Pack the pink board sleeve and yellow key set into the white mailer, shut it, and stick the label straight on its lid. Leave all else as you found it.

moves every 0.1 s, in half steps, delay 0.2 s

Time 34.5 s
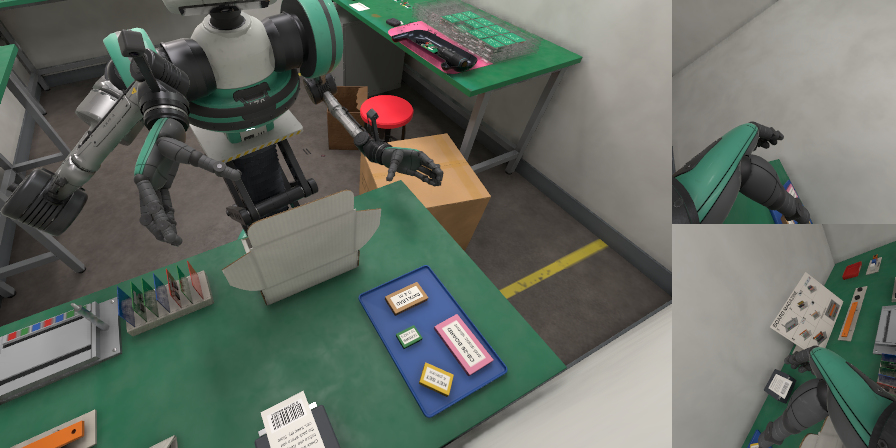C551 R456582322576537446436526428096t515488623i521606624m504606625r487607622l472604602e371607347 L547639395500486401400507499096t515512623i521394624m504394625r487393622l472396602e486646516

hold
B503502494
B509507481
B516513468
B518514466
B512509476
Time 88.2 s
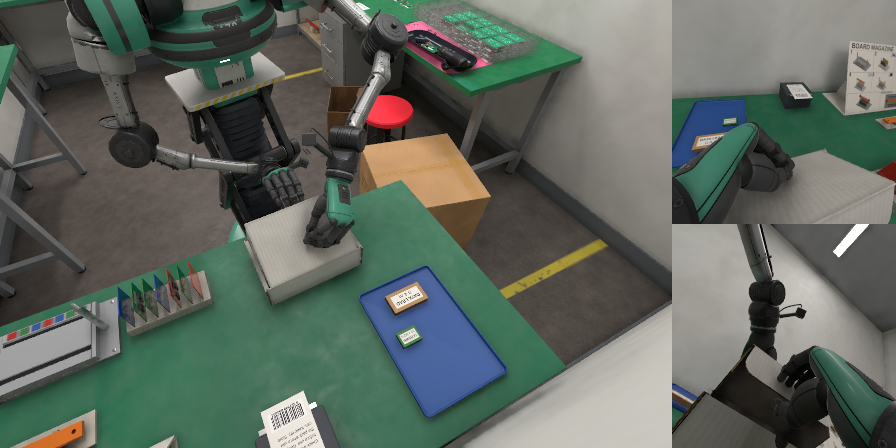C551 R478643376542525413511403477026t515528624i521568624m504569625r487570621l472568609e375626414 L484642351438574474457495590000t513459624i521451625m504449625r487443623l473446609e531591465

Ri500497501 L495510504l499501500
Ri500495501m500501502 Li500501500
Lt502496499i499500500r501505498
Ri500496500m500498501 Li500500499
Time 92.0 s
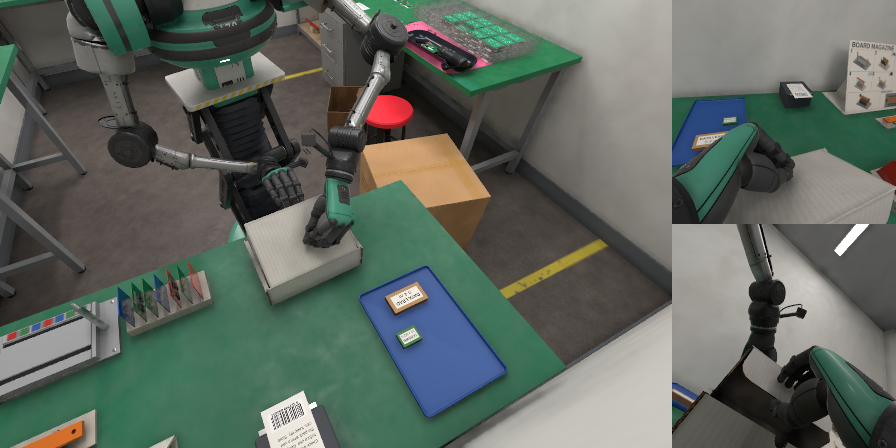C551 R478643376542525413511403477025t515527625i521567625m504566625r487568622l472569609e375626414 L484643351438574475457495590000t513459624i521451625m504449625r487443623l473446610e531591465

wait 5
Ri500499501
hold
Lt501498499
hold
Lt501497499
Lt501496499r501504498
Ri500501500
hold
Lr500502499
Ri501501500
hold
hold
Li501498500
Ri500501500
hold
Li500498500
Li500498500
Li500498500
hold
hold
hold
hold
Ri499501500
hold
hold
hold
hold
Ri500500501m501500500
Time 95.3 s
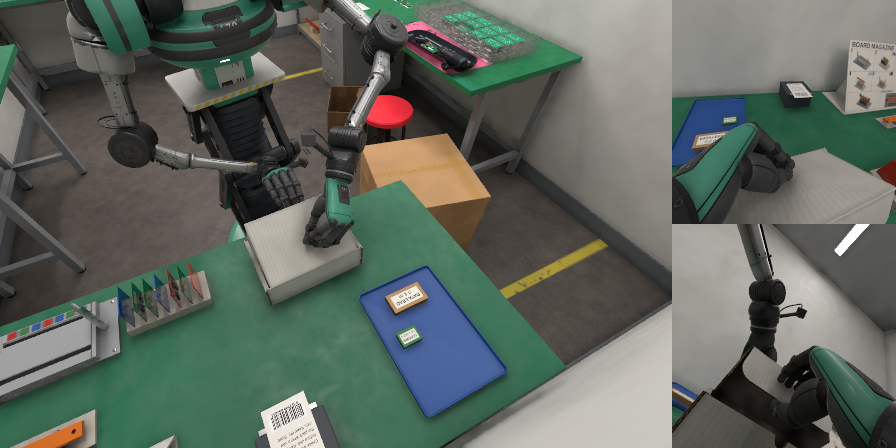C551 R478643376542525413511403477025t515527625i520567625m504567625r487568622l472569609e375626414 L484643351438574475457494590000t513459624i522451625m504449625r487444622l473446610e531591465

hold
Ri501500501
Ri501500500
Rm499500500
hold
Lt501497499
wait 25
Ri501501500
hold
hold
hold
hold
hold
hold
Ri499500500
hold
Rm501500500
hold
hold
hold
hold
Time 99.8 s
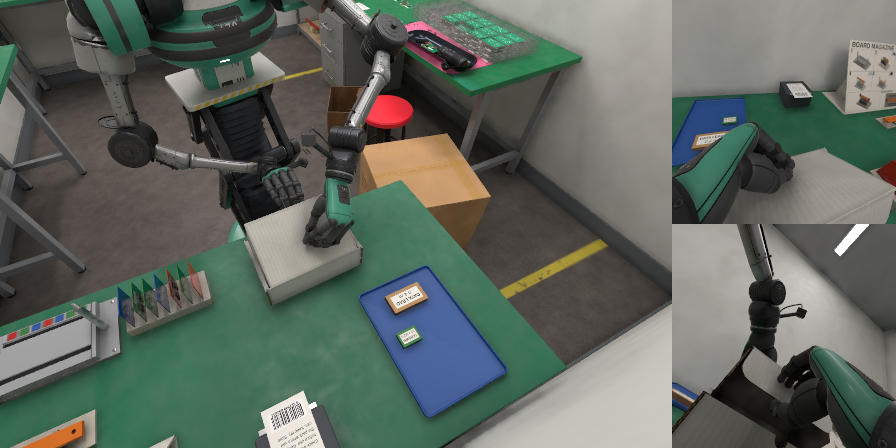C551 R478643376542525413511403477025t515527625i521567625m505567625r487568622l472569609e375626414 L484643351438574475457494590000t513459624i522451625m504449625r487444622l473446610e531591465

hold
Ri501500501m499500501
hold
hold
hold
hold
Rm500501500
Ri500500499
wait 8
Ri500500501
hold
hold
R498512501516496508500t500497500i500503500m500503500r500503500l501503500 L497506502
R495522504530494515500t500495500i499506500m500505500r500505500l501505500 L497508505
R494522505538496519500i500506500 L495510507
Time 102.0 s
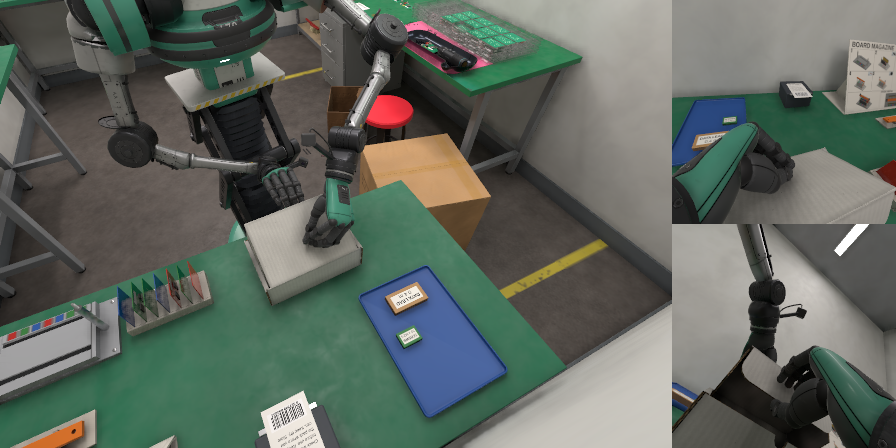C551 R478643376542525413511403477025t515527625i521566626m504567626r487568622l472569609e375626414 L484643351438574475457494590000t513459624i522451625m504449625r487444622l473446610e531591465

R495516507538498519500i500504500 L495510507
R495514507536500520500 L495512509501498502500
R493514508533500520500 L493514511
R493516508521500511500 L493514511501498502500
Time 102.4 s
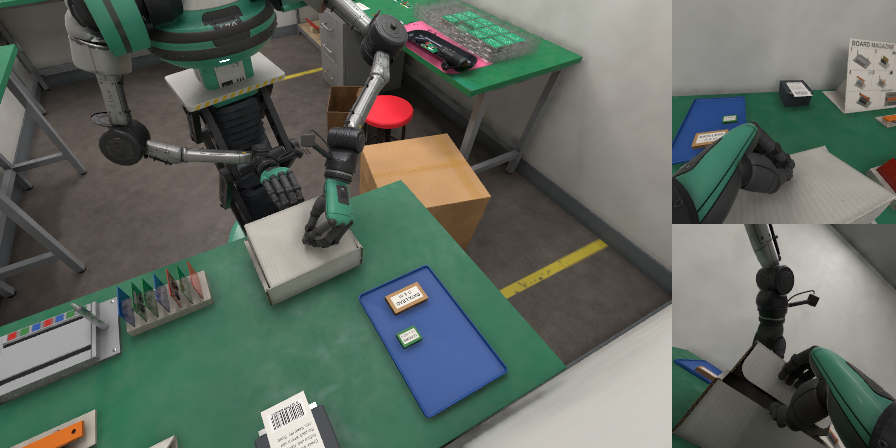C551 R477648379541549423522413456035t515522625i521573626m504572626r487572622l473574609e369625416 L483644352438574475457494590000t513459624i522451625m504449625r487443622l473446610e531591465

R495520507 L493514511r500502499
R495524507501502502500 L493516511501496502500
R497522505 L495518509
R497514505 L495520509r500501499
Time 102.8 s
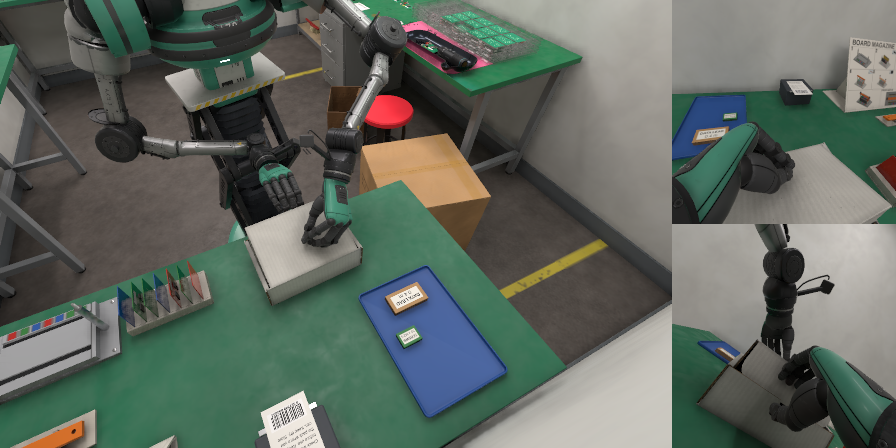C551 R476652381536564432529423444034t515522625i521572625m504572625r487573622l473574609e366625419 L483645353438574474456495590000t513459624i522451625m504449625r487442622l474446610e531593467

R498504507 L495522509
R491500517 L493524511504498502500
R487498528 L495522509r500499500
R489500521i500499500 L496520508501496502500
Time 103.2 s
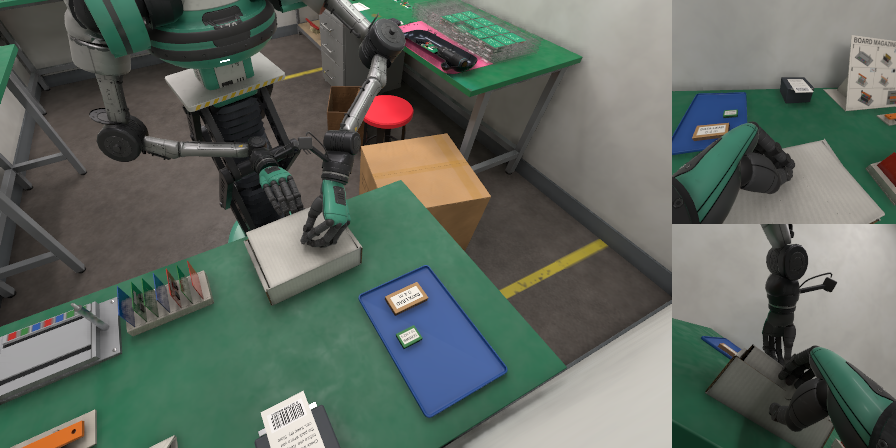C551 R475655382535564432529423443035t515522625i521573625m504572626r487573622l473574609e366625420 L482648355439574473455495589000t513459624i522451625m504449625r487443621l474447609e530595468

R495500509i500498500 L497518505
Lr500499501
hold
Lr500498501
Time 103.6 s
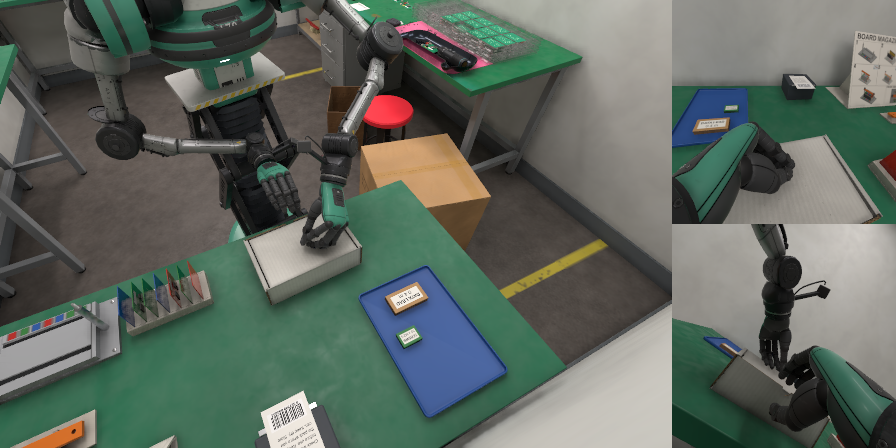C551 R473655386535564432529423443035t515522625i521573626m504572626r487573622l473574609e365625421 L481650356439574472453494588000t513459624i522451625m504449625r488443621l474447609e529597469

hold
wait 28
R462482487503500500500t500501500i500499500m500499500r500497500l500497500e460484481 L517480505500496500500
R425462473504500502500t501507498i500496499m500498499r500494500l500495500 L539452508500494500500
R413450454504498502500t500503500i500497500m500497500r500497500l500499500 L562440505494490499500
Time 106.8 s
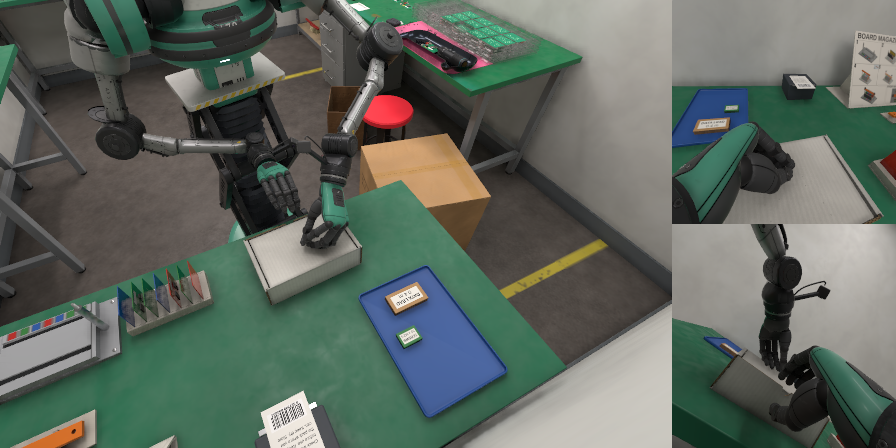C551 R473655386535564432529423443035t515522625i521572626m504572626r487573622l473574609e365625421 L481650356439574472453495588000t513459624i522451625m504449625r488443620l474447609e529597469

R423448438504500502500t500504500i500498500m500499500r500497500l500497500 L575454507493488498500e530472532
R439448423504500502500t501512497i500494498m500497499 L587468510495486497500
R452452413505500503500t500499500i500499500m500499500 L584476510495486497500
R471462401t501508498i500495499m500496499 L555490505496490498500
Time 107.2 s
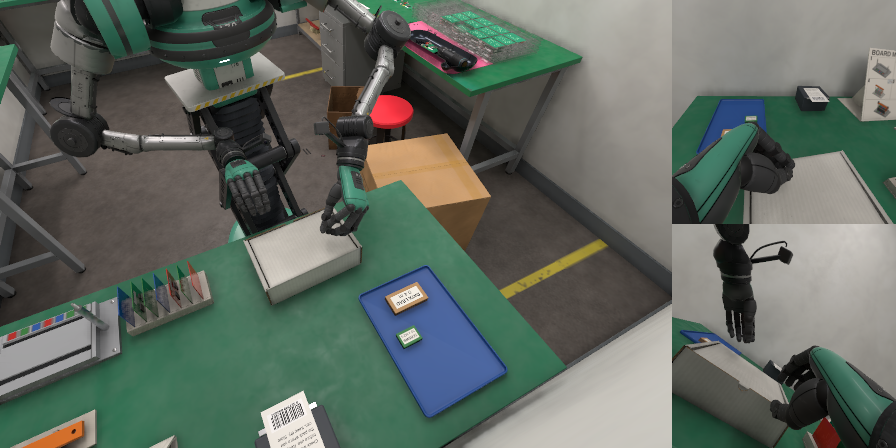C551 R455645375535567434531426441027t515527624i521569625m504570625r487568622l473570609e348616413 L495640357443574465446498584000t513459624i522451625m504449625r488441621l472447609e535592475

R484472393502502503500t499495502i500502501m500499501 L520498502
R501484388501504502500t500503500i500499500m500499500e509480453
R513494388501504502500t501512497i500494499m500496499e522492457
R526500391t500497501i500500501m500499500e536506464
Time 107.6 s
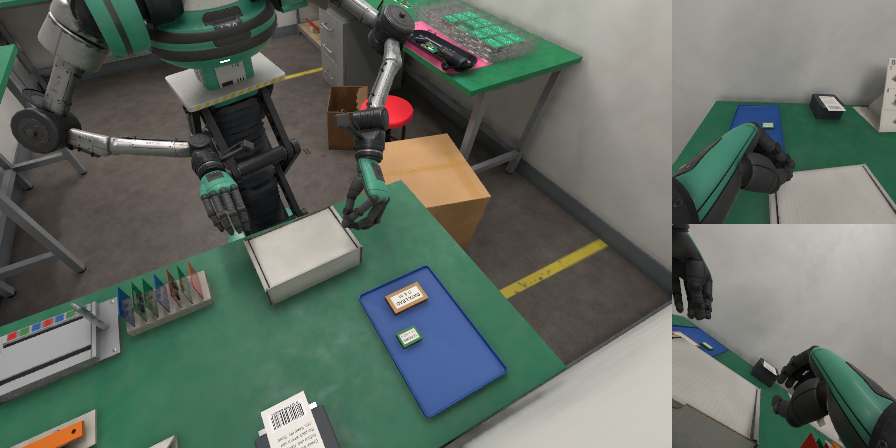C551 R450638355534569436532428439020t515531624i521565625m504567625r487567622l473569609e340606403 L505638358446574460441500581000t513459624i522451625m504449625r488441621l472447609e537590479

R533506393501502502500i500502501e545514470
R537510395500504500500m500502501e553518471 L500500500
R537514395
R538518396500502500500
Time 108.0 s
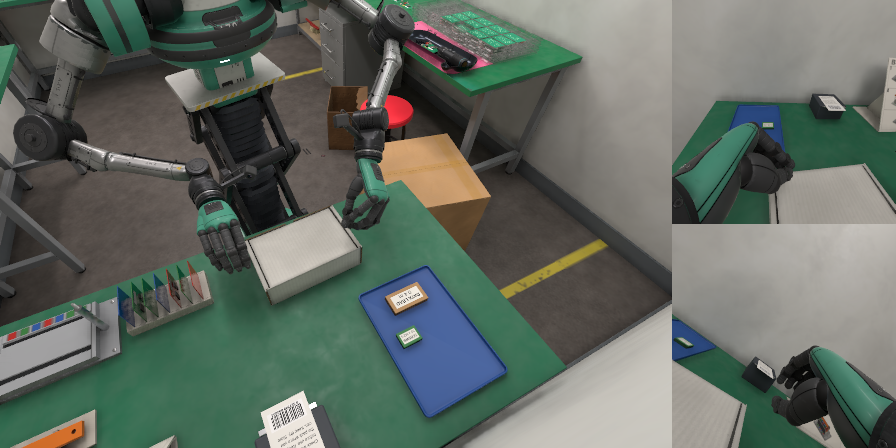C551 R455638331532570436532429437020t515530624i521565626m504566625r487567622l473569609e347606395 L505638358446574460441500581000t513459624i522451625m504449625r488441621l472447609e537590479

R539522398
R540530399501502502500
R541538404e585508472
R542544408e591502474
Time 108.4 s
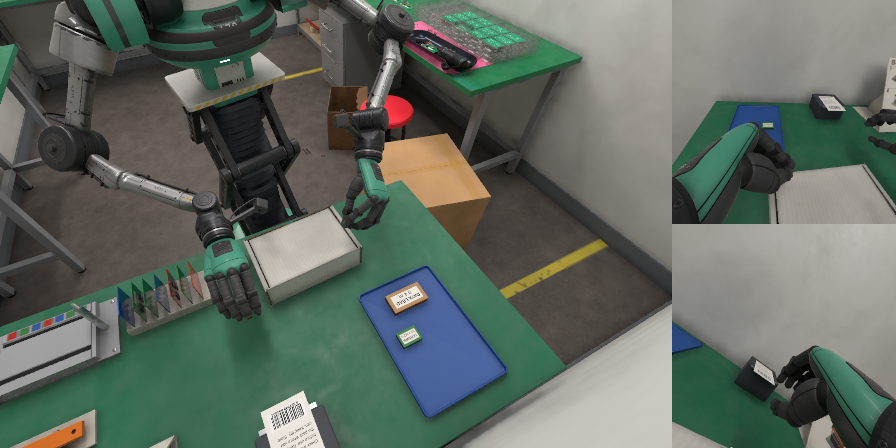C551 R463642309531570436531429437023t515528625i521566626m504566625r487567622l473569609e360610389 L505638358446574460441500581000t513459624i522451625m504449625r488441621l472447609e537590479

R542546414e597498477
R535536432500500500500e588494482
R526522452e566490486
R514510476
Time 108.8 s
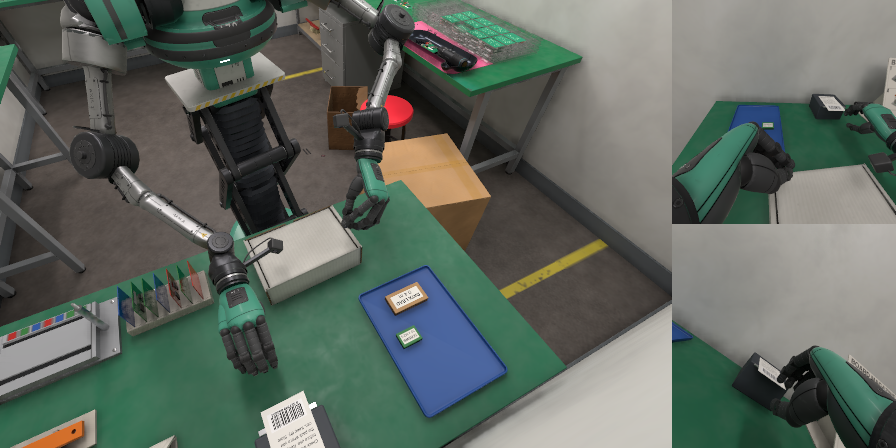C551 R471650292531571436531429436023t515528625i521566626m504566625r487567622l473569609e379611383 L505638358446574460441500581000t513459624i522451625m504449625r488441621l472447609e537590479

hold
hold
hold
hold
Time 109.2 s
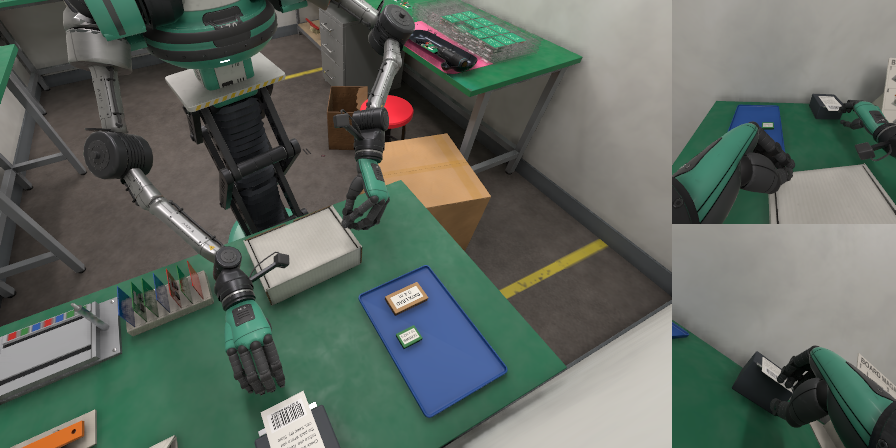C551 R474653286531571436530429436023t515528625i521566626m504566625r487567622l473569609e388609381 L505638358446574460441500581000t513459624i522451625m504449625r488441621l472447609e537590479

hold
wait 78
R509498475
R517498451t500502500i500498500m500498500r500498500l500498500
R521498446
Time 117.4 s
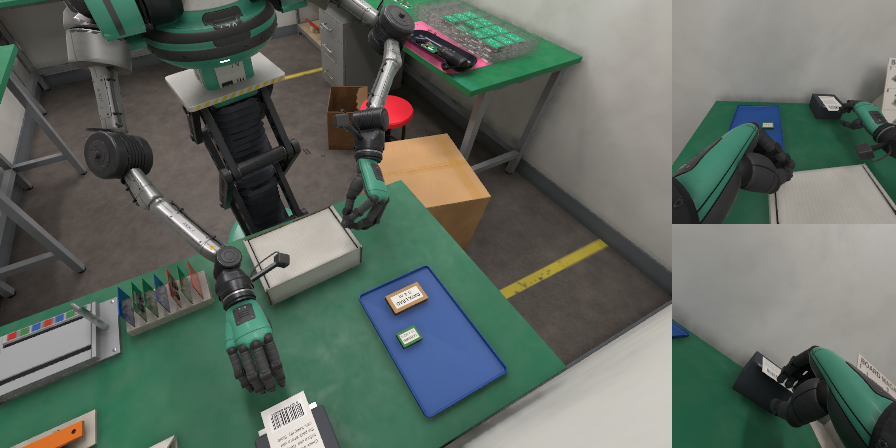C551 R474653286531571436531429436023t515528625i521566626m504566625r487567622l473569609e388609382 L505638358446574460441500581000t513459624i522451625m504449625r488441621l472447609e537590479

R517500456t500504500i500497500m500497500r500496500l500497500
R509496475t500503499m500499499r500496500l500496500
R503496490500502500500t500508498i500496499m500498499r500494500l500494500
R499496498t500504500i500495500m500495500l500496500
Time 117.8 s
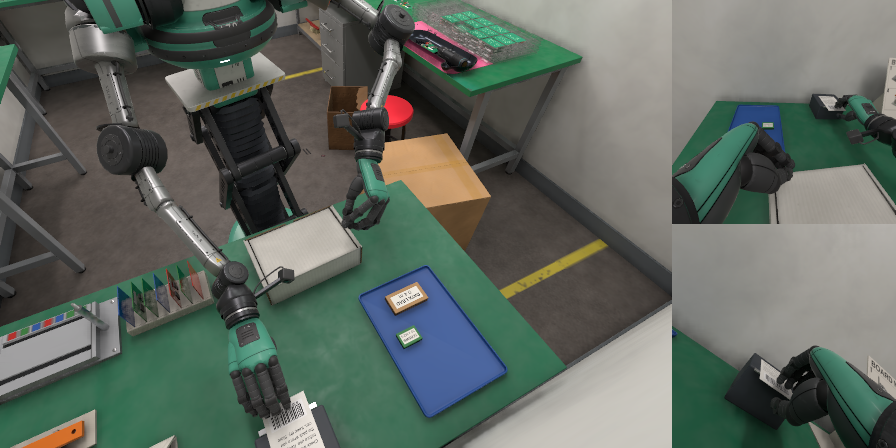C551 R478653276531571436531429436019t515530625i521564626m504564625r487565622l473567609e401603378 L505638358446574460441500581000t513459624i522451625m504449625r488441621l472447609e537590479

Ri500495500m500496501r500495500l500495500
R500496497t500501501i500496500m500496501
Rt499500500i500499500m501500500
Rt500505498i500497499m500498499r500496499l500495500
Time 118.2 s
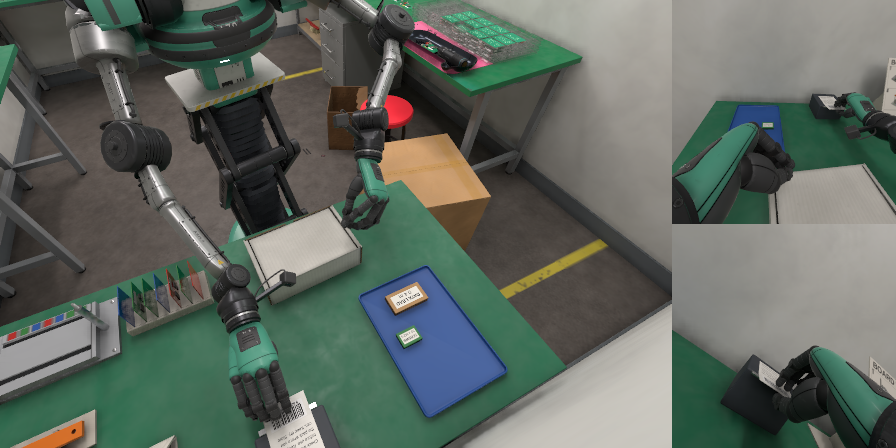C551 R479652275530571436530429436010t515535624i521560625m504561625r487559622l472561609e403602377 L505638358446574460441500581000t513459624i522451625m504449625r488441621l472447609e537590479

Rt500502500i500498500m500497500l500497500
Rt500504500i500495500m500495500r500495500l500495500
Ri500501500m500495500
Rt500505500m500495500
